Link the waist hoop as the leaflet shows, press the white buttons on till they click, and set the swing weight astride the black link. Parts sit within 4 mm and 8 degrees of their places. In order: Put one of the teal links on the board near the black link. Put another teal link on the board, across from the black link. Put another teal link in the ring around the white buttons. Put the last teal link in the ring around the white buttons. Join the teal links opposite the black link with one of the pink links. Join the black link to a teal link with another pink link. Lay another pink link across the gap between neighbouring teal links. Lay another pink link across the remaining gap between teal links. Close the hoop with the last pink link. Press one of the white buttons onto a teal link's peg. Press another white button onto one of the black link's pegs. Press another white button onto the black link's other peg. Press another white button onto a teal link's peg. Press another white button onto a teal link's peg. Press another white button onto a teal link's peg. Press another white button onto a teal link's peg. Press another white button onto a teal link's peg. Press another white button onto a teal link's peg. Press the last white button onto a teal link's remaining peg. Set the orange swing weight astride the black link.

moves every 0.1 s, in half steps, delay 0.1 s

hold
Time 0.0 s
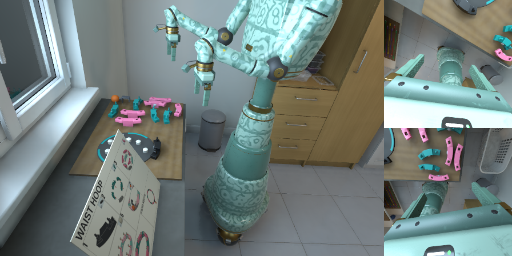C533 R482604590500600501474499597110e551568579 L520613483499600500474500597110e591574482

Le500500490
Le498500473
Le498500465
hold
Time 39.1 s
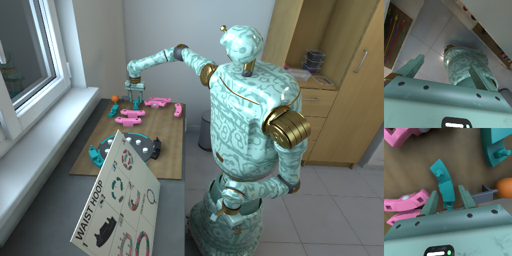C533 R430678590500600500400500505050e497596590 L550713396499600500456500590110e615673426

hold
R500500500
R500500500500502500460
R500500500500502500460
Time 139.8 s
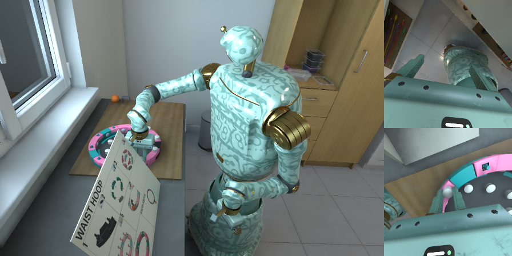C533 R460676451500600500400500509023e463631522 L551713396500600500456500590110e614674427

R501496502
R500492500
hold
hold
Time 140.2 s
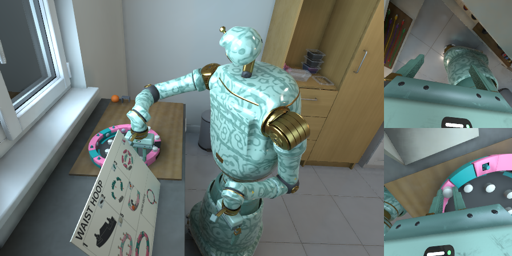C533 R459676451500600500400500509023e462630522 L550714396500600500456500590110e614674427

hold
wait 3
R501500502
R499504504500500500513
R499504503
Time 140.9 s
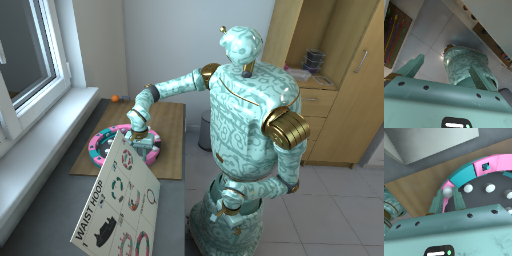C533 R459676451500600500400500509023e462630522 L550713396500600500456500590110e614674427

hold
hold
hold
hold
R501486502e499498498
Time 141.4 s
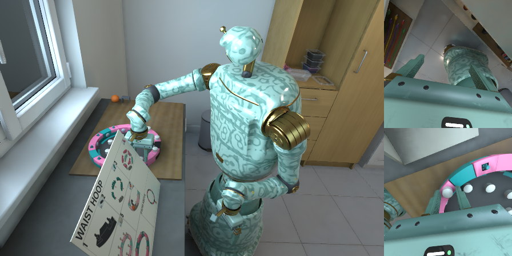C533 R459676452500600500400500509036e463631523 L551713396500600500456500590110e614674427

R497472503500498500504
R478464509500488500500
R455466517501476502500
R446488520500470500500
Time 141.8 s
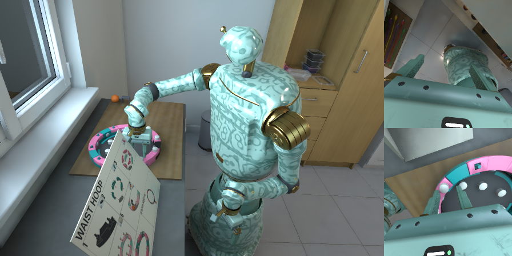C533 R456670453500600500400500503040e462628523 L551713396500600500456500590110e614674427

R450512521500472500500
R467522515500482500500
R485520507501490502500
R498514501501494502500
